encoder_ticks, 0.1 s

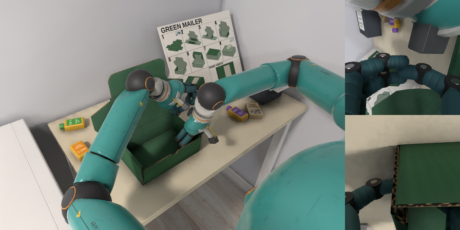R joints 89 57 -66 120 -118 89 173, 487 -123 13, 29 -2 -96, 1 100 -1, 6, tips 0 -12 129, 12 12 131, -12 12 130. L joints 85 24 -37 87 -101 68 150, 531 -162 133, 2 -79 -61, 6 61 -79, 0, tips 0 3 127, 12 -1 128, -12 -1 128. Torso joints 386. Base. Camera 62 297 617, 60 -49 -64, -62 -78 2
3066,2695,1302,3419,700,3062,4014,6,0,-12,129,12,12,131,-12,12,130,3020,2315,1632,3033,896,2824,3750,0,0,3,127,12,-1,128,-12,-1,128,386,0,0,2048

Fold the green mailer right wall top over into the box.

3066,2695,1302,3419,700,3062,4014,3,0,-11,128,12,11,130,-12,10,129,2996,2304,1624,3006,892,2797,3710,0,0,-4,123,12,5,124,-12,5,124,386,0,0,2048
